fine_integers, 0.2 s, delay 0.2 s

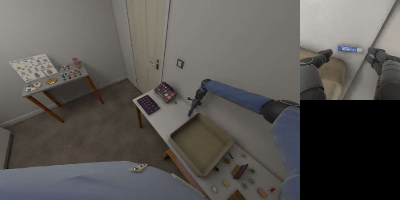R 861 -203 72, 1 -1 -100, 95 -33 1, 102, tips 0 -63 177, 15 62 178, -15 62 178. Base. Camera 133 19 967, 61 21 -76, 33 -95 -1
86110,-20254,7159,25471,18161,-7,10246,0,-6329,17702,1517,6181,17823,-1517,6152,17819,0,0,0

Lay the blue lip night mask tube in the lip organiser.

86102,-20276,6088,25434,18171,78,10307,0,-6352,17700,1517,6252,17817,-1517,6188,17817,6,0,-3
